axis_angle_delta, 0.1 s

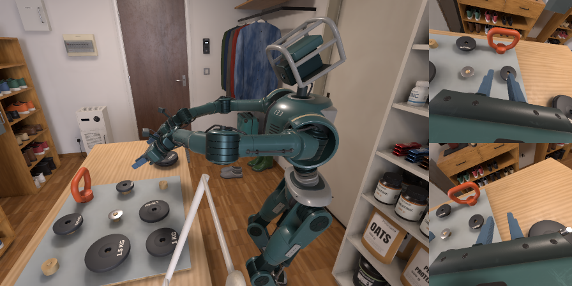R 688 -48 204, 81 11 -57, 11 -99 -3, 30. L 669 156 195, 81 4 -58, 7 -100 2, 30. Base. Camera 292 883 632, 8 -90 -42, -100 -9 -1

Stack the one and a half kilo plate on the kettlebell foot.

right position: 0.0 0.0 0.0
left position: 0.0 0.0 0.0
base: 1.6 -0.4 6.6
